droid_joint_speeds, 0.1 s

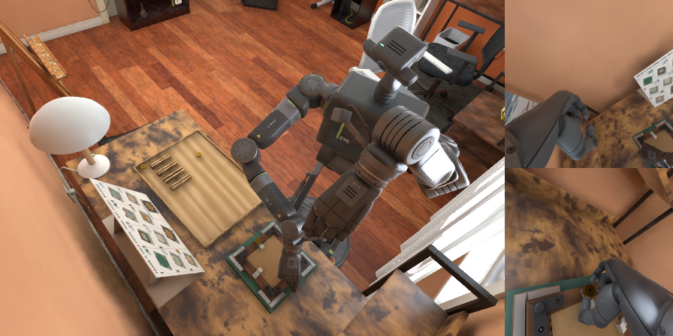R joints 66 18 -90 87 39 -54 48, 498 41 53, 0 0 -100, 84 55 0, 18, tips 16 23 107, 17 69 108, 7 44 64, -10 42 57, -22 42 52. L joints 121 -1 -56 33 65 -98 18, 581 35 621, 0 0 -100, -97 25 0, 6, tips 17 -32 106, 18 -62 108, 6 -43 74, -10 -41 66, -22 -39 59. Torso joints 320. Base. Camera 893 35 1145, -53 -27 -81, -56 82 8

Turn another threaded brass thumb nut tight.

[0.25, 0.01, -0.23, -0.34, 1.47, 0.60, -2.01, 0.82, 0.000, 0.000, 0.000, 0.000, 0.000, 0.000, -0.005, 0.002, 0.013, 0.000, -0.005, 0.018, 0.009, -0.014, 0.019, 0.00, 0.00, 0.00, 0.00, 0.00, 0.00, 0.00, 0.94, 0.000, 0.000, 0.000, 0.000, 0.000, 0.000, 0.000, 0.000, 0.000, 0.000, 0.000, 0.000, 0.000, 0.000, 0.000, -0.001, 0.000, 0.000, 0.00]
